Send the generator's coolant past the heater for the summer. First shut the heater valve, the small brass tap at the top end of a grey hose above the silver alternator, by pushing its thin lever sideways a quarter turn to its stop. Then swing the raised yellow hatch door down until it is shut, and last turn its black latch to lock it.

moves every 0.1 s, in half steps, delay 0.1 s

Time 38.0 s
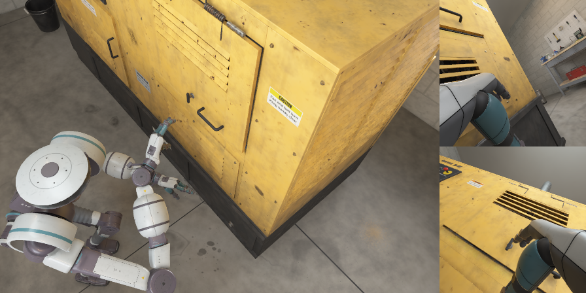C555 R447820492547537580512407535119t522486652i530630654m505630655e449868335 L462943474571565473435575511083t522514652i521374654m508446593e300905523

hold
hold
hold
hold
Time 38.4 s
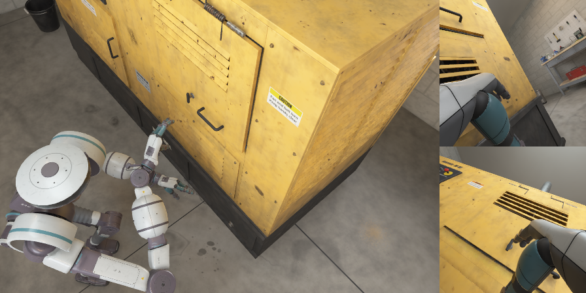C555 R446820491547537580512407536119t522486652i530630654m505630655e449868335 L462943474571565473435575511083t522514652i521374654m508446593e300905523

hold
hold
hold
hold
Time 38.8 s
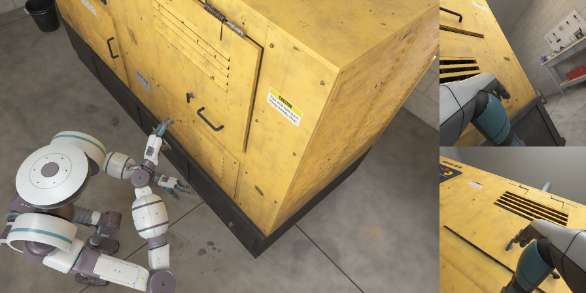C555 R446820491547537580512407536119t522486652i530630654m505630655e449868335 L462943474571565473435575510083t522514652i521374654m508446593e300905523

hold
hold
hold
hold
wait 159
done
